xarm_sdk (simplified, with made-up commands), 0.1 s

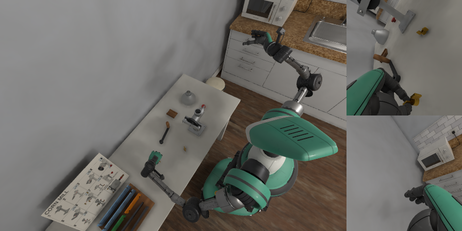R 404 -443 625, 96 6 -27, 6 -100 -2, 96, tips 15 -12 123, 21 106 124, 4 106 125, -13 107 122, -28 104 102. L 560 312 57, 33 -2 -94, -10 99 -5, 0, tips 15 -39 124, 17 -53 125, 6 -44 64, -10 -41 57, -21 -40 52. Base. Camera 157 447 1257, 38 -35 -86, -78 -62 -9
right.set_servo_cartesian([404.3, -442.9, 624.8, -174.8, -74.4, -1.5])
right.set_gripper_position(850)
right.move_thumb(14.9, -12.0, 123.1)
right.move_index(21.1, 105.7, 124.2)
right.move_middle(3.9, 106.3, 125.3)
right.move_ring(-12.6, 106.7, 121.6)
right.move_little(-28.2, 104.4, 102.2)
left.set_servo_cartesian([559.8, 312.5, 56.8, -176.8, 19.0, -173.5])
left.set_gripper_position(0)
left.move_thumb(14.7, -39.3, 123.5)
left.move_index(16.9, -53.2, 125.3)
left.move_middle(6.2, -43.9, 64.1)
left.move_ring(-10.2, -40.6, 57.2)
left.move_little(-21.4, -40.4, 51.7)
base.move(0.0, 0.0, 0.0)

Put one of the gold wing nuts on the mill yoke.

right.set_servo_cartesian([404.5, -442.7, 624.7, -174.9, -74.3, -1.5])
left.set_servo_cartesian([556.2, 305.2, 86.8, -169.1, 14.5, -169.4])
left.move_thumb(16.6, -48.6, 120.4)
left.move_index(17.9, -44.1, 121.9)
left.move_middle(6.2, -44.9, 62.4)
left.move_ring(-10.0, -41.4, 56.3)
left.move_little(-21.1, -40.8, 51.2)
base.move(0.0, 0.1, 0.0)
